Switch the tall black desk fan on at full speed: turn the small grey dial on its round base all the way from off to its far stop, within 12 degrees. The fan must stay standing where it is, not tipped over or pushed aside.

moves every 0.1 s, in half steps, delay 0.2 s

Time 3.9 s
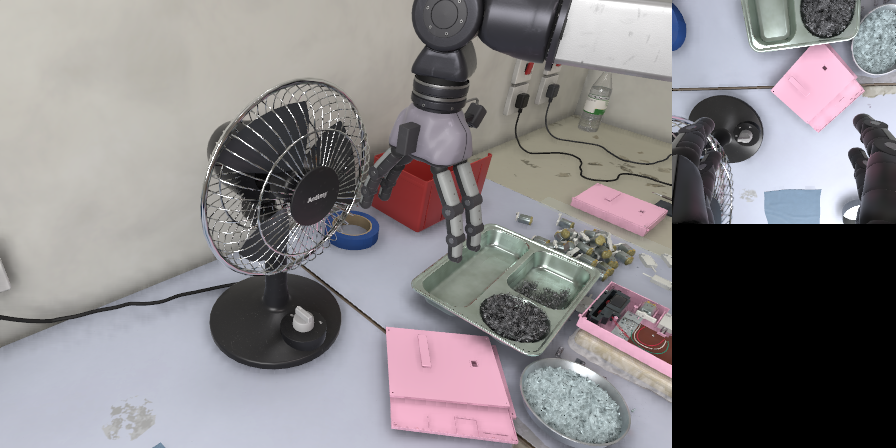C532 R533580377500600500567500425126t518426647i518574647m482574647r482426647e555519367

hold
R501500498499502504500t500506500i500494500m500494500r500506500
R504500495497502508500t500512500i500489500m500489500r500511500
R512498491496506516500t500511500i500489500m500489500r500511500
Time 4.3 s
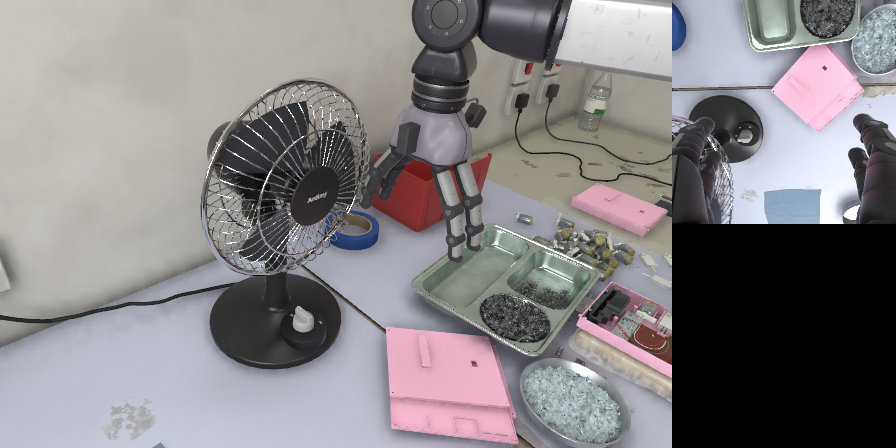C532 R533580377499600500566500425126t518428647i518572647m482572647r482428647e556519367

R515494486492510527500t500509499i500490499m500490499r500511499
R519488483489514536500t500506500i500489500m500489500r500511500
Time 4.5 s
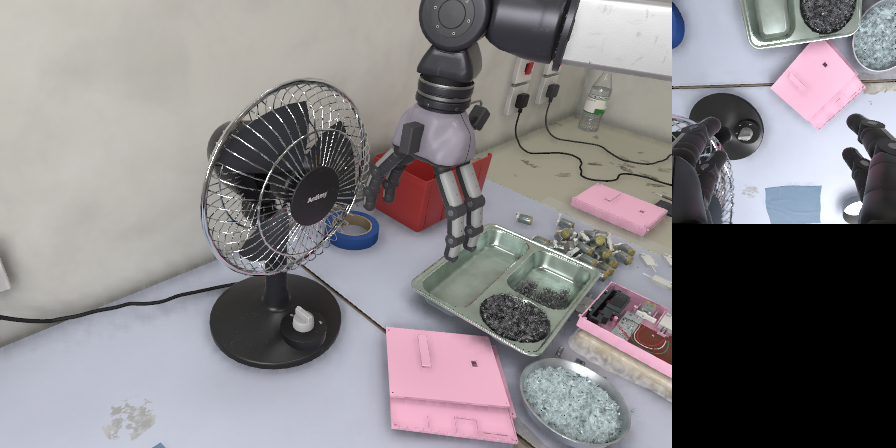C532 R534580376494600498565503424111t518437647i518564647m482564647r482436647e560519366

R519480481487520542500t500505500i500489500m500489500r500511500
R517474483486522544500t500506500i500488500m500488500r500512500
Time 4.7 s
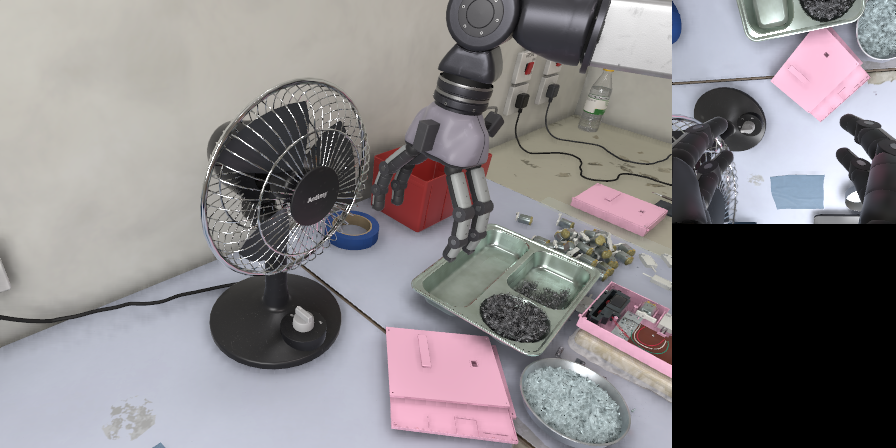C532 R535579375481598495560507421101t518441647i518558647m482558647r482443647e569519366

R512470485488520538500t500507500i500489500m500489500r500511500
R505470491490520535500t500508500i500489500m500489500r500511500
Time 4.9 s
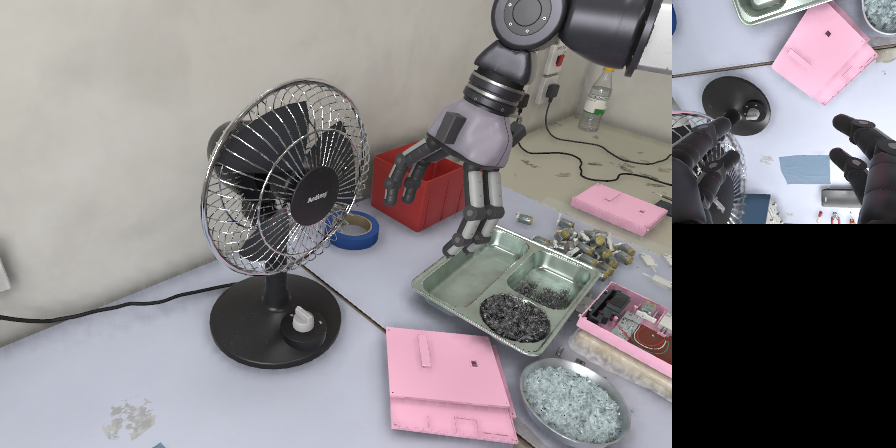C532 R537576373466594492552512415091t518444647i518551647m482551647r482450647e579519365

R500470494490520528500t500508500i500488500m500488500r500512500
R496472499491518524500t500508500i500490500m500490500r500510500
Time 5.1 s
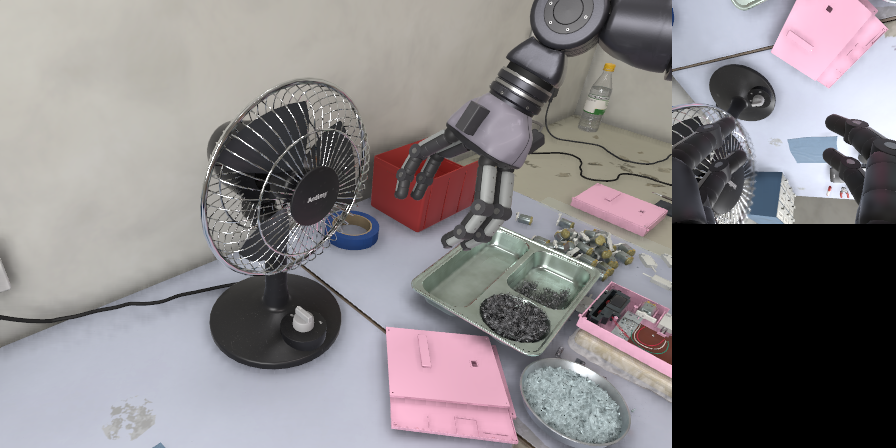C532 R537573371453588492544515411079t518449647i518544647m482544647r482456647e587519364

R492472504492516523500t500509500i500495500m500495500r500505500
R488470509489516524500t500509500i500497500m500497500r500503500
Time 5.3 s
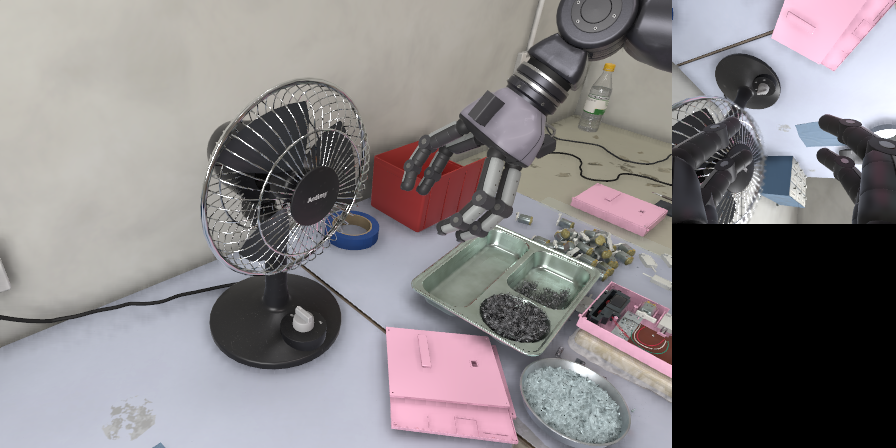C532 R536570371445583492536515408067t518454647i518537647m482537647r482463647e591519363

R486466510489518526500t500501500
R483458513487520529500t500507499i500486497m500486497r500514497
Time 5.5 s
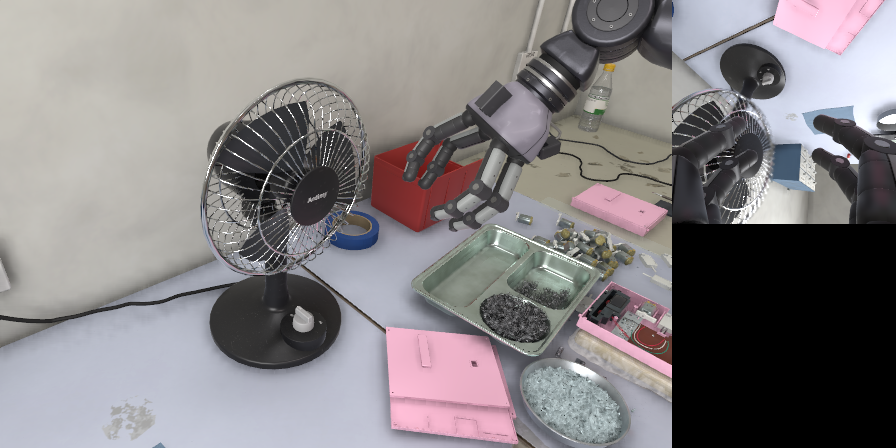C532 R535567372438578493529515406060t518460647i518536647m482536647r482465647e594519363

R480448514488524534500t500503500i500499500m500499500r500501500
R479442516487524538500t500505500
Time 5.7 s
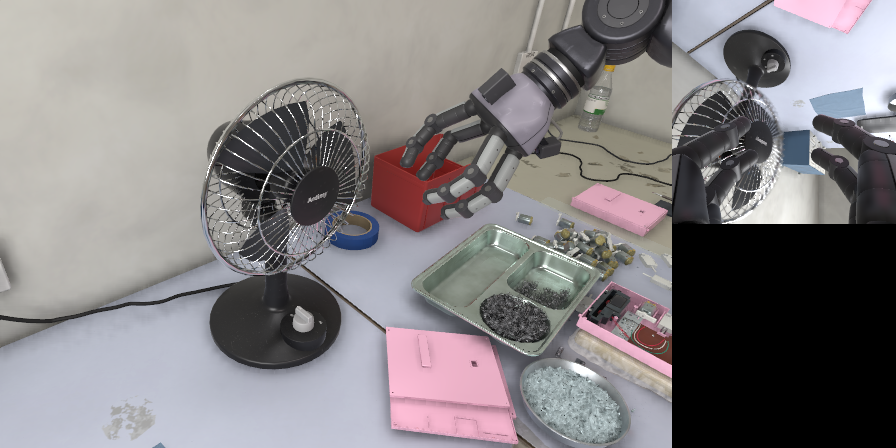C532 R533562373429571494521513403056t518461647i518532646m482532646r482468646e597519363

R480440514485524535500
R482446515487522531500
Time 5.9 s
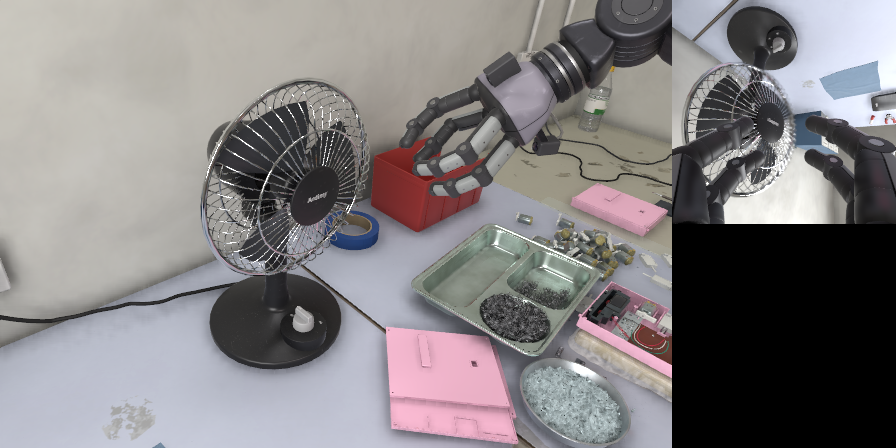C532 R530556375420560498510510401051t518465647i518531646m482531646r482469646e600519363

R485454512489518526500
R488464509493512521500
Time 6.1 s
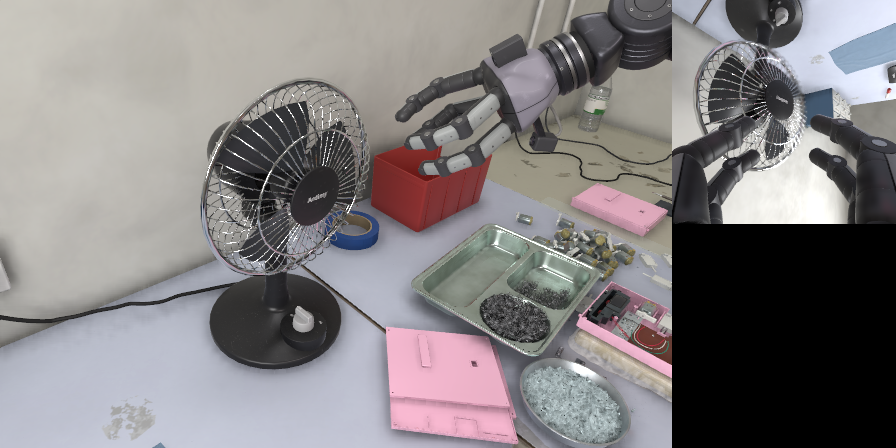C532 R528550377414551502501505400052t518466647i518534647m482534647r482467647e602519362

R492476506495508513500
R495486502497504508500
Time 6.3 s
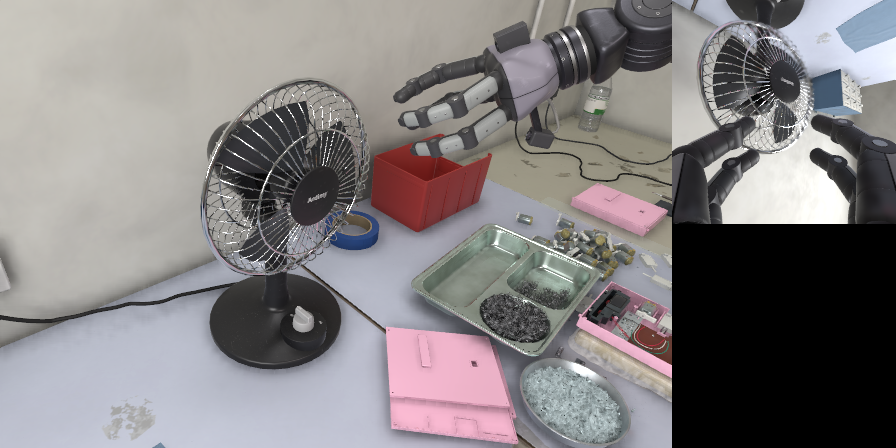C532 R527546378410544504496502400052t518466647i518534647m482534647r482467647e603519361

hold
hold
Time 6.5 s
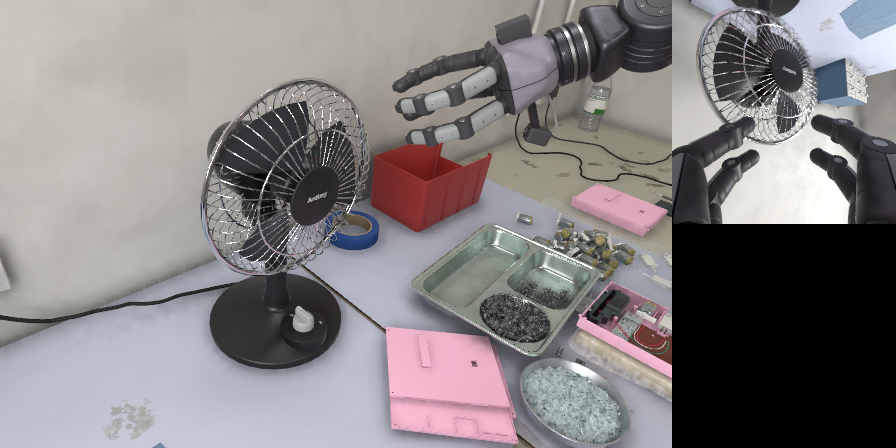C532 R526544378409542505494500400052t518466647i518534647m482534647r482467647e603519361

hold
R500502500
R500508500e501508498
R500516500e501518498
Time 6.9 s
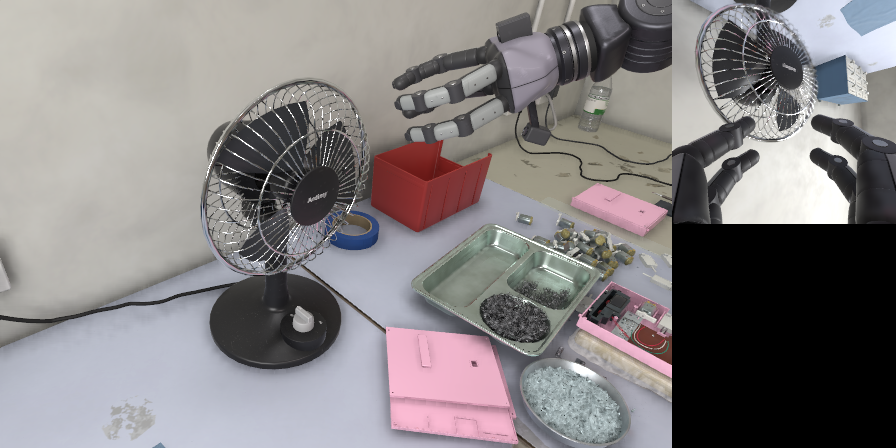C532 R526544378409541505494500400052t518466647i518534647m482534647r482467647e603519361

R500526500e501526498
R500534500e501534498
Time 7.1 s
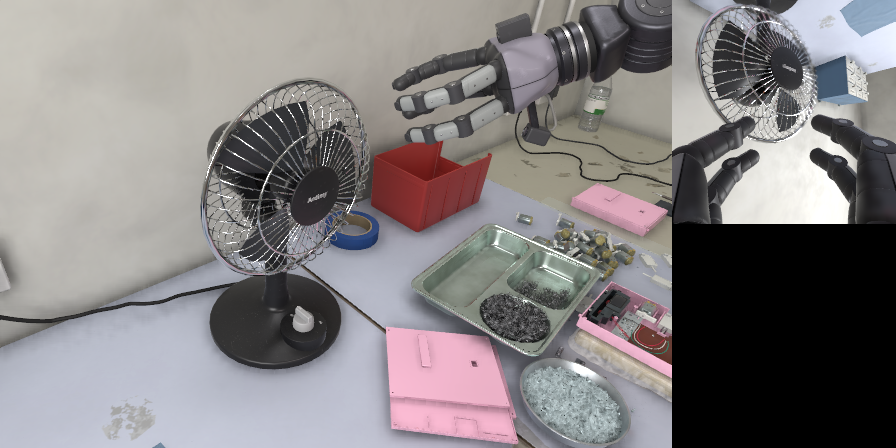C532 R526545378409541505494500400052t518466647i518534647m482534647r482467647e603520361

R500542500e500540500
R500548500e498544499
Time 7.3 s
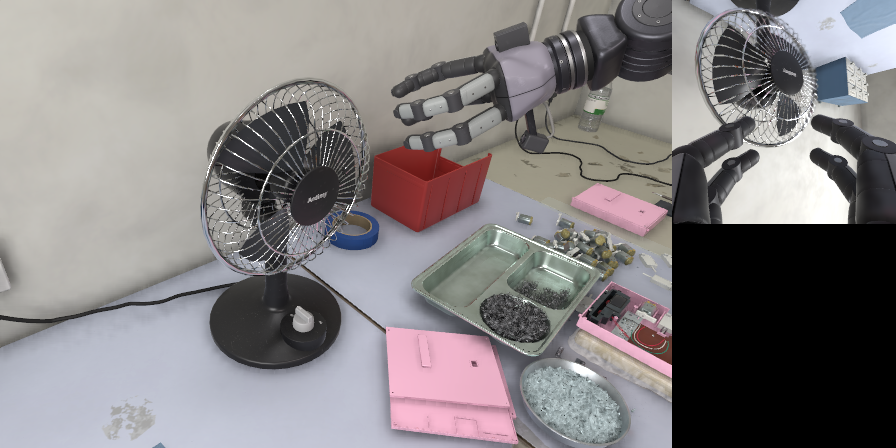C532 R526548378409541505494500400052t518466647i518534647m482534647r482467647e603524361

R500554500e498544499
R500556500e498546499
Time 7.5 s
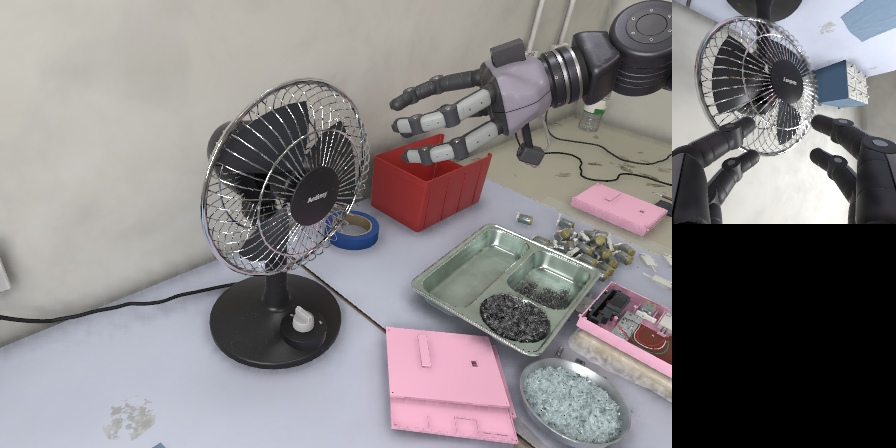C532 R526553378409541505494500400052t518466647i518534647m482534647r482467647e603529361

R500554500e498544499
R500554500e498546499
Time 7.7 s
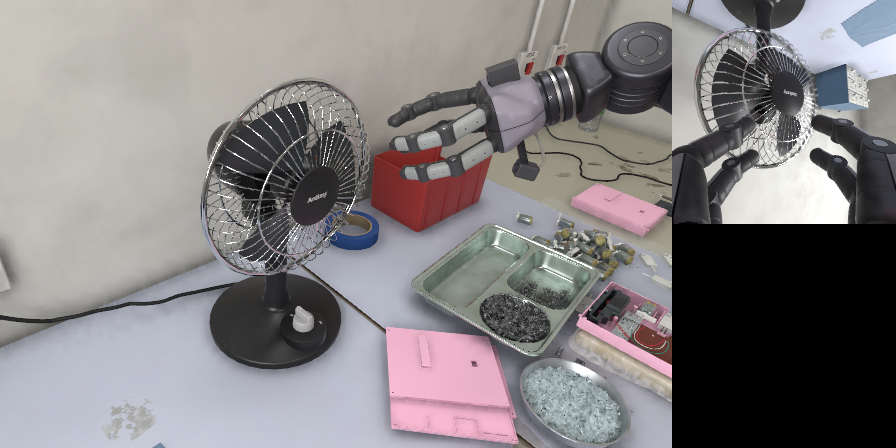C532 R526558378409542505494500400052t518466647i518534647m482534647r482467647e602534361

R500554500e498546499
R500552500e500546500
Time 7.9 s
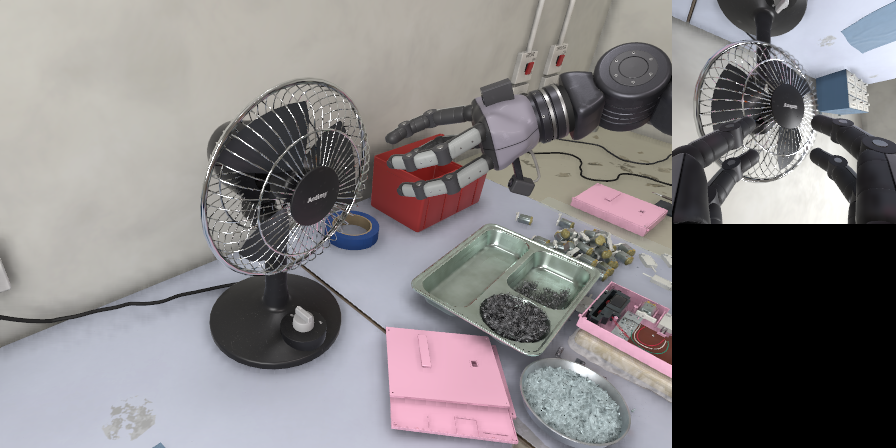C532 R526564378410543505494500400052t518466647i518534647m482534647r482467647e602539361

R500550500e501544498
R500550500e501544498
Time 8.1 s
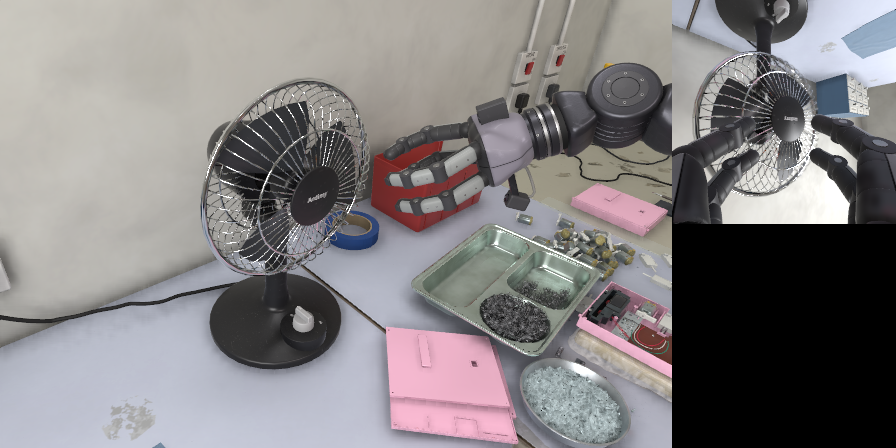C532 R526569378410543505494500400052t518466647i518534647m482534647r482467647e602544361

R500550500e501544498
R500552500e501546498
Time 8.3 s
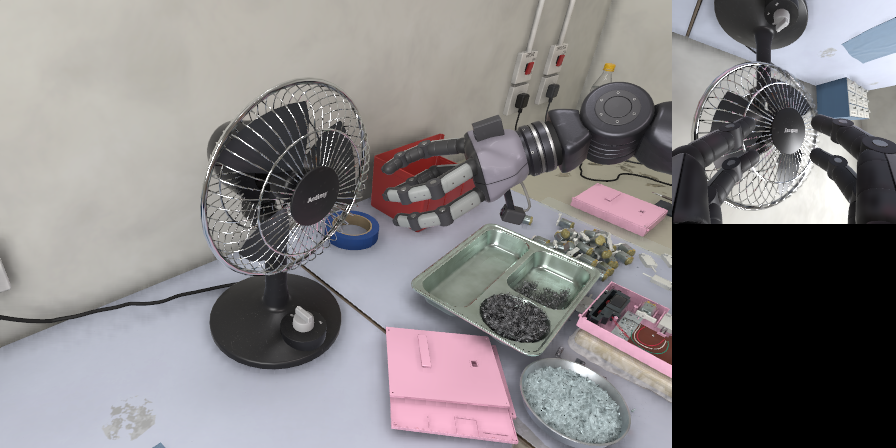C532 R526574378410543505494500400052t518466647i518534647m482534647r482467647e602549361

R500552500e501546498
R500552500e500546500
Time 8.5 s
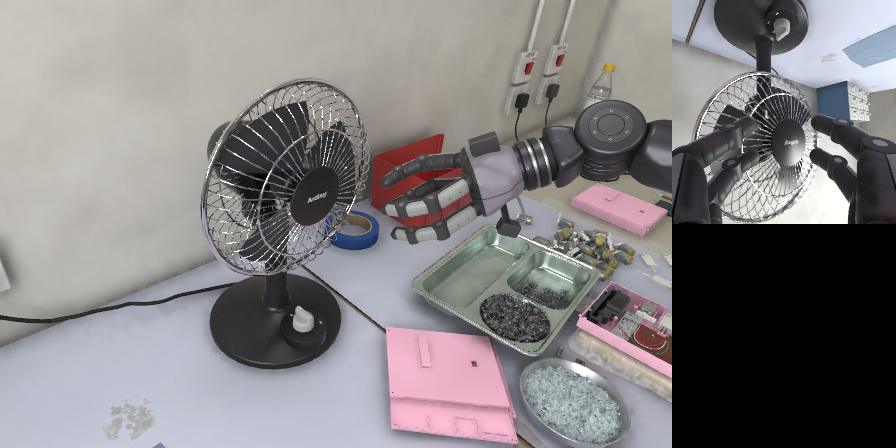C532 R526579378410543505494500400052t518466647i518534647m482534647r482467647e602554361

R500550500e501544498
R500550500e501544498
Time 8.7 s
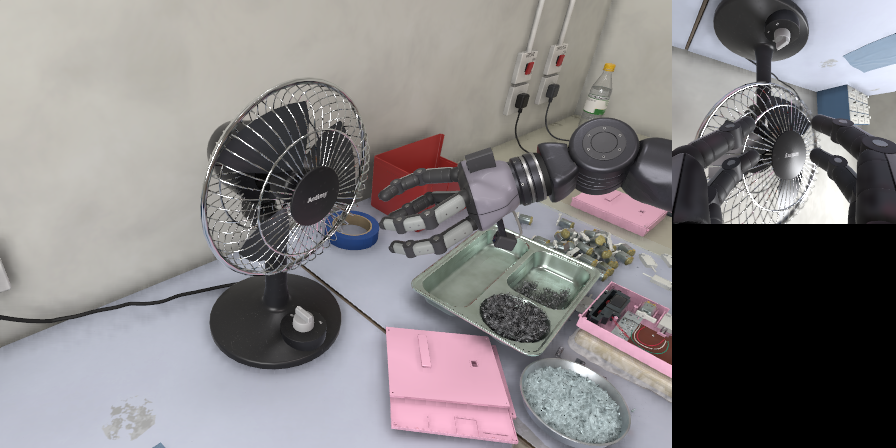C532 R526584378410543505494500400052t518466647i518534647m482534647r482467647e602559361

R500550500e501544498
R500550500e501544498
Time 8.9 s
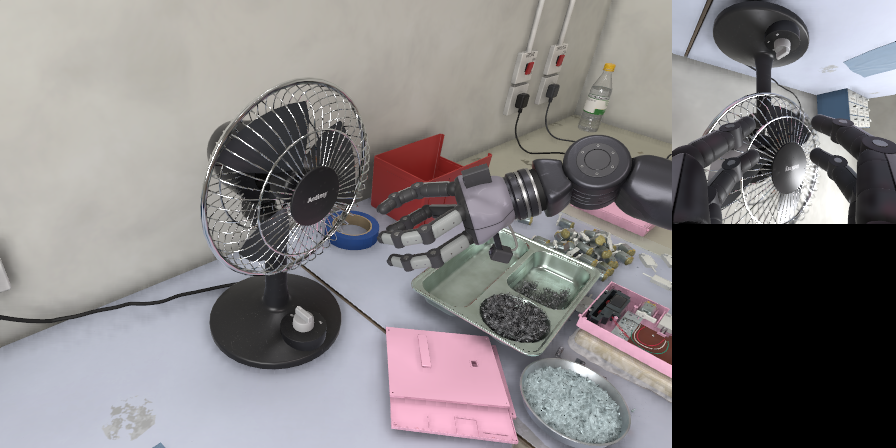C532 R526589378410543505494500400052t518466647i518534647m482534647r482467647e602564361

R500552500e500546500
R500552500e500546500
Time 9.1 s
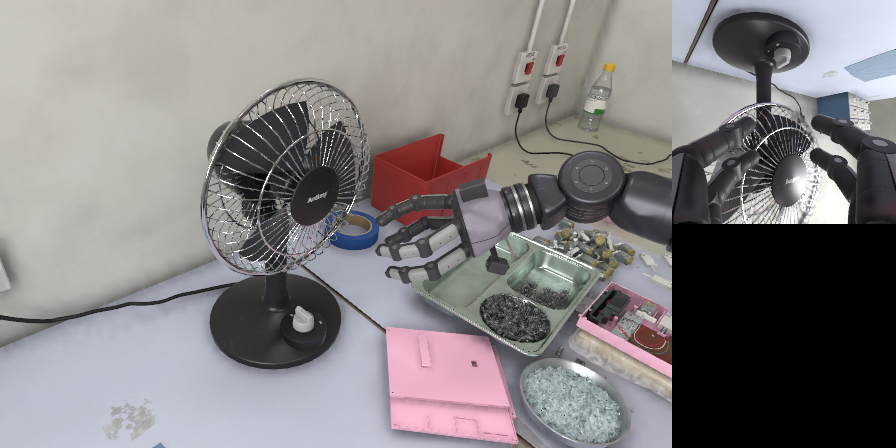C532 R526594378410543505494500400052t518466647i518534647m482534647r482467647e602569361

R500552500e500546500
R500550500e501546498
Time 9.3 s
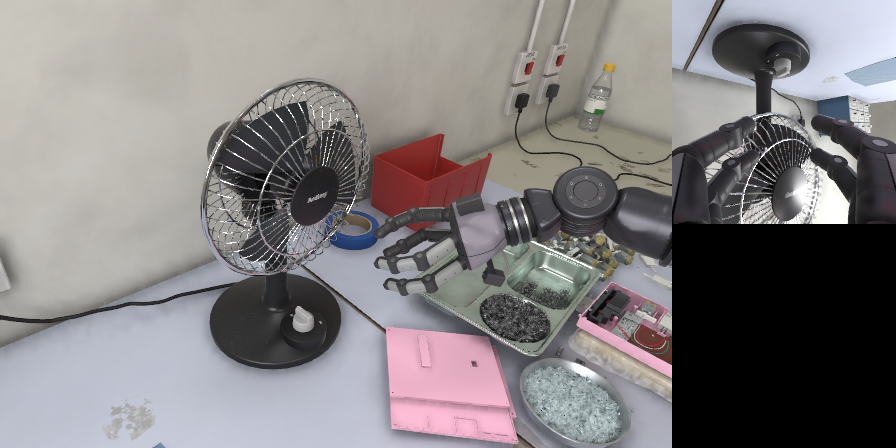C532 R526599378410543505494500400052t518466647i518534647m482534647r482467647e602574361

R500550500e501546498
R500552500e501546498
